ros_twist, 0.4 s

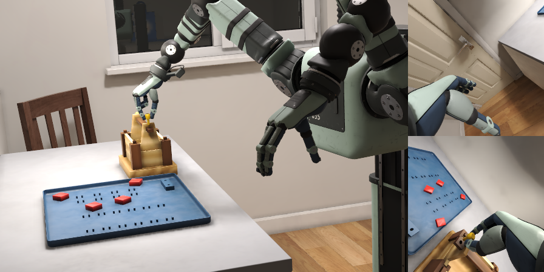R 348 -593 188, -1 1 -100, 99 -15 -1, 4, tips 13 27 104, 13 48 105, 6 38 52, -8 36 47. L 436 351 266, 0 0 -100, -100 0 0, 81, tips 13 10 103, 18 -89 104, 3 -89 105, -11 -90 102. Base. Camera 974 1257 554, -39 -90 -22, -91 41 -7

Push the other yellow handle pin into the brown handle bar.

right_twist: {linear: {x: -0.004, y: -0.007, z: -0.018}, angular: {x: 0.00, y: 0.00, z: 0.00}}
right_gripper: {position: 0.000}
right_thumb: {thumb_x: 0.000, thumb_y: 0.000, thumb_z: 0.000}
right_index: {index_x: 0.000, index_y: 0.000, index_z: 0.000}
right_middle: {middle_x: 0.000, middle_y: 0.000, middle_z: 0.000}
right_ring: {ring_x: 0.000, ring_y: 0.000, ring_z: 0.000}
left_twist: {linear: {x: 0.000, y: 0.000, z: 0.000}, angular: {x: 0.00, y: 0.00, z: 0.00}}
left_gripper: {position: 0.081}
left_thumb: {thumb_x: 0.000, thumb_y: 0.000, thumb_z: 0.000}
left_index: {index_x: 0.000, index_y: 0.000, index_z: 0.000}
left_middle: {middle_x: 0.000, middle_y: 0.000, middle_z: 0.000}
left_ring: {ring_x: 0.000, ring_y: 0.000, ring_z: 0.000}
cmd_vel: {linear: {x: 0.000, y: 0.000}, angular: {z: 0.000}}
